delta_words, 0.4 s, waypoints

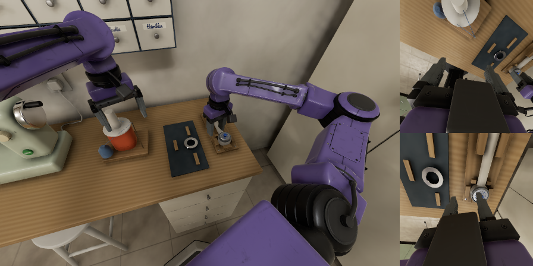R 64 458 429, 0 100 0, 84 0 55, 46. L -217 316 338, 0 100 0, 82 0 57, 94. Camera 554, 0 75 67, 100 0 0

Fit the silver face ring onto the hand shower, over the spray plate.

R left 92 down 22 near 9 tipaway 0 open 28 L left 1 tipaway 0
